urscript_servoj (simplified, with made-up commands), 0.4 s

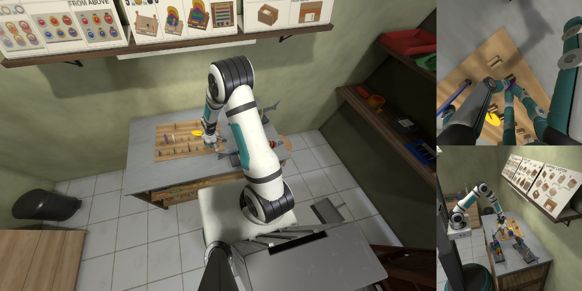R joints -12 44 114 -3 19 -72, 525 94 45, 5 -1 -100, 6 100 0, 7, tips 0 -11 147, 113 -37 129, 7 9 147, -7 9 148, -112 -36 130. Torso joints 766. Base. Head -14 59. Camera 8 171 897, 50 -12 -86, -24 -97 0
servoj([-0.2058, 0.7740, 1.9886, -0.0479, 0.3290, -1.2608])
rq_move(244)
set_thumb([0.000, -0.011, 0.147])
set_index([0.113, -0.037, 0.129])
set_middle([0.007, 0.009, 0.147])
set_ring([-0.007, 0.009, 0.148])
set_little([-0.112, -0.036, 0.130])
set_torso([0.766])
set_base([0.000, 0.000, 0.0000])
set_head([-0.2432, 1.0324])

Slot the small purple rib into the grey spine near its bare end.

servoj([-0.2059, 0.7701, 1.9893, -0.0475, 0.3319, -1.2614])
rq_move(255)
set_thumb([0.000, -0.006, 0.145])
set_index([0.112, -0.037, 0.129])
set_middle([0.002, 0.003, 0.147])
set_ring([-0.002, 0.003, 0.146])
